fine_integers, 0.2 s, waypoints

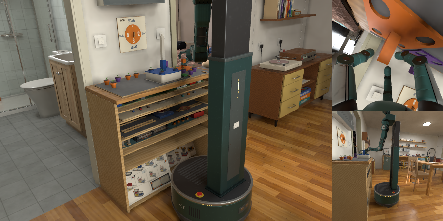R 560 -299 900, 88 -1 -47, 1 100 0, 50, tips 0 -44 152, 24 14 153, -24 14 152. Base. Camera -976 1150 1307, 72 -59 -37, -65 -76 -4
55976,-29940,90032,50,20626,-67,4972,0,-4429,15249,2396,1383,15257,-2383,1376,15230,0,0,0

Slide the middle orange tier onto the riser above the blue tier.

55977,-29948,89422,56,20634,-77,4974,0,-4470,15252,2372,1400,15262,-2384,1350,15235,-1,0,-4
